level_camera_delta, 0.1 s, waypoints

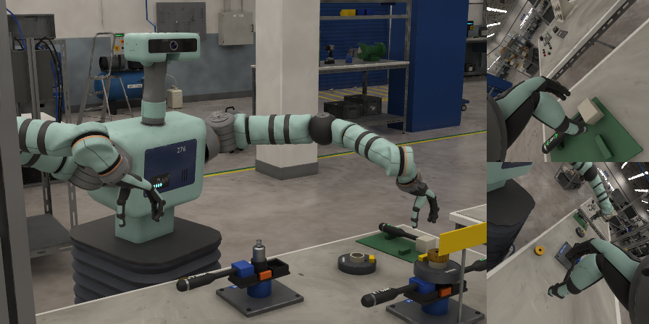R -226 429 1286, 0 100 0, 85 0 52, 61, tips 12 2 105, 18 76 106, 3 76 105. L 473 552 1604, 0 100 0, -80 0 -60, 60, tips 13 -3 104, 18 -75 105, 3 -76 106. Base. Camera 638, 0 23 97, 100 1 0

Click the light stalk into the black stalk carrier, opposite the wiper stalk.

R500500500499500499501t500500500i500500500m500500500 L505526498500501500488t500493500i500506500m500507500 B501500500
